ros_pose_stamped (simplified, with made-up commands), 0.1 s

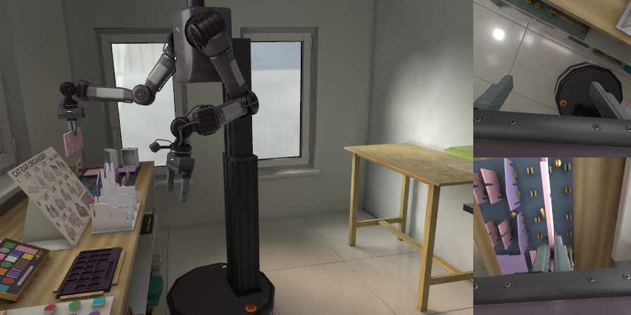R 588 -384 1018, 0 0 -100, 98 -18 0, 4. L 245 370 903, 17 3 -99, 17 -99 0, 110. Base. Camera 422 1420 1251, -33 -92 -22, -94 35 -3
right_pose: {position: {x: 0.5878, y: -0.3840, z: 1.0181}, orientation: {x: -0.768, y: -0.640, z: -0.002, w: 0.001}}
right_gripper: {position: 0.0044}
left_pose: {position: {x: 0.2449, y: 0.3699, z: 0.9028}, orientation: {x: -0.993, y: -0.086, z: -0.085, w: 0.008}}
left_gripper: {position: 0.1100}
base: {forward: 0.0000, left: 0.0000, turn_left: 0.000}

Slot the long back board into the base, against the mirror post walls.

right_pose: {position: {x: 0.5881, y: -0.3844, z: 1.0184}, orientation: {x: -0.768, y: -0.640, z: -0.002, w: 0.001}}
right_gripper: {position: 0.0000}
left_pose: {position: {x: 0.2450, y: 0.3693, z: 0.9031}, orientation: {x: -0.993, y: -0.086, z: -0.085, w: 0.008}}
base: {forward: -0.0011, left: 0.0011, turn_left: 0.001}
